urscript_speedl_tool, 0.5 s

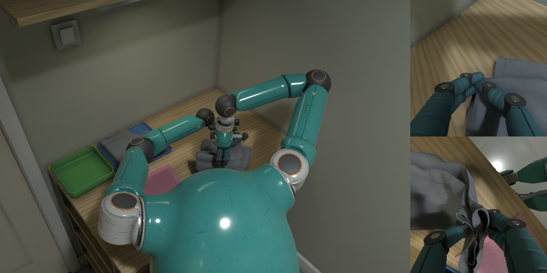R 97 895 854, 1 100 -8, -2 -8 -100, 0, tips 0 -10 145, 12 4 147, -12 5 147. L 179 994 1073, 62 73 28, 9 29 -95, 0, tips 0 2 146, 12 0 147, -12 -9 148. Base. Camera 1820, 3 67 74, 100 -4 0

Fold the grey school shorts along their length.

speedl(in_tool([0.000, 0.000, 0.000, 0.00, 0.00, 0.00]), a=5) # right
rq_move(254) # right
set_thumb([0.000, 0.000, 0.000]) # right
set_index([0.000, 0.000, 0.000]) # right
set_middle([0.000, 0.000, 0.000]) # right
speedl(in_tool([0.007, -0.004, -0.009, 0.00, 0.00, 0.00]), a=5) # left
rq_move(254) # left
set_thumb([0.000, 0.020, 0.014]) # left
set_index([0.000, -0.016, 0.010]) # left
set_middle([0.000, -0.016, 0.010]) # left
set_base([0.000, 0.000, 0.000])
